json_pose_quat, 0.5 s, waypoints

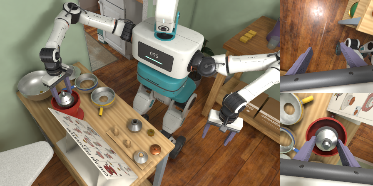R 507 -296 182, 0 -1 -100, 100 10 0, 67. L 240 420 148, 0 0 -100, 26 -96 0, 88. Base. Camera 855 424 1001, -55 -39 -74, -60 80 3
{"right": {"position": [0.507, -0.296, 0.182], "rotation": [0.001, 0.672, 0.741, -0.003], "gripper": 0.067}, "left": {"position": [0.240, 0.420, 0.148], "rotation": [0.001, -0.991, -0.133, -0.001], "gripper": 0.088}, "base": [0.000, 0.000, 0.000]}

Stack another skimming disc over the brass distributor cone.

{"right": {"position": [0.507, -0.296, 0.163], "rotation": [0.000, 0.670, 0.743, -0.002], "gripper": 0.057}, "left": {"position": [0.240, 0.419, 0.148]}}
